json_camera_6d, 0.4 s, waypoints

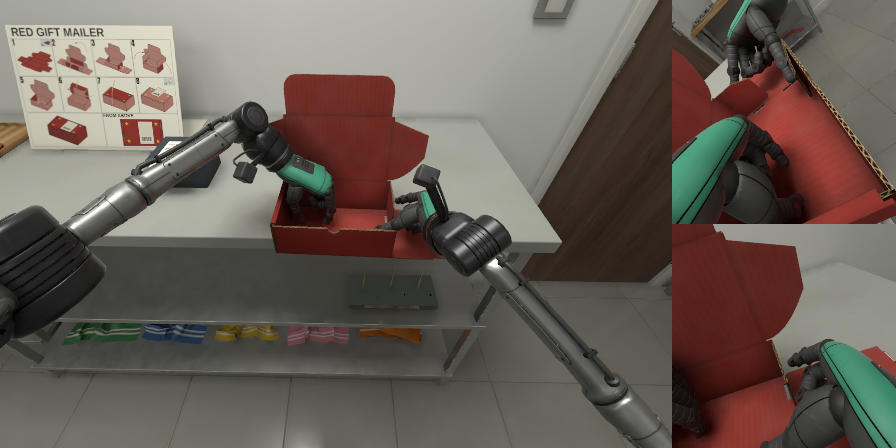R 97 -13 590, -64 17 75, 55 -58 60, 69, tips 16 -9 124, 16 106 124, 6 44 75, -10 40 67, -21 39 59. L -43 -11 626, 0 72 69, -100 -1 2, 19, tips 15 -22 124, 15 -70 126, 6 -43 75, -10 -40 66, -21 -39 60. Base. Head 0 38. Camera 1323, 0 -72 -69
{"right": {"position": [0.097, -0.013, 0.590], "rotation": [-0.534, -0.797, -0.282, 0.548, -0.580, 0.603], "gripper": 0.069, "thumb": [0.016, -0.009, 0.124], "index": [0.016, 0.106, 0.124], "middle": [0.006, 0.044, 0.075], "ring": [-0.010, 0.040, 0.067], "little": [-0.021, 0.039, 0.059]}, "left": {"position": [-0.043, -0.011, 0.626], "rotation": [-0.024, 0.694, -0.720, -1.000, -0.014, 0.020], "gripper": 0.019, "thumb": [0.015, -0.022, 0.124], "index": [0.015, -0.070, 0.126], "middle": [0.006, -0.043, 0.075], "ring": [-0.010, -0.040, 0.066], "little": [-0.021, -0.039, 0.060]}, "base": [0.000, 0.000, 0.000], "head": [0.000, 0.665]}

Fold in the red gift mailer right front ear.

{"right": {"position": [0.115, -0.014, 0.594], "rotation": [-0.533, -0.799, -0.280, 0.547, -0.577, 0.606], "gripper": 0.074, "thumb": [0.017, -0.014, 0.121], "index": [0.016, 0.107, 0.123], "middle": [0.006, 0.043, 0.075], "ring": [-0.010, 0.040, 0.067], "little": [-0.021, 0.039, 0.059]}, "left": {"position": [-0.043, 0.000, 0.638], "rotation": [-0.019, 0.688, -0.725, -1.000, -0.029, -0.001], "gripper": 0.027, "thumb": [0.015, -0.024, 0.124], "index": [0.011, -0.089, 0.126], "middle": [0.006, -0.043, 0.075], "ring": [-0.010, -0.040, 0.066], "little": [-0.021, -0.039, 0.060]}, "base": [0.000, 0.000, 0.000], "head": [-0.001, 0.664]}
